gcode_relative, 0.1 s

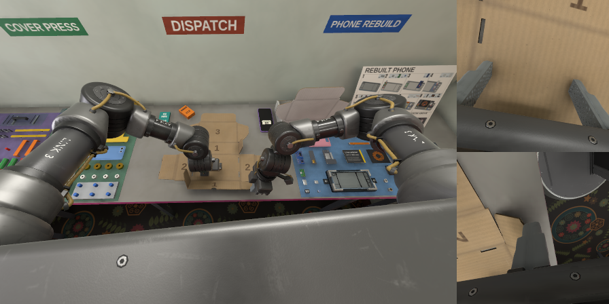R 323 -128 52, -9 21 -97, -99 9 11, 0. L 452 52 17, 33 -4 -94, -11 -99 0, 98. Base. Head -6 60. Camera 110 -6 733, 50 -5 -87, -10 -100 0

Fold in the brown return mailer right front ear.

T1 G91 G1 X19.7 Y1.5 Z-3.5 A-0.1 B-1.9 C-0.1 S0.0
T2 G91 G1 X0.0 Y0.0 Z0.0 A0.0 B0.0 C0.0 S98.2
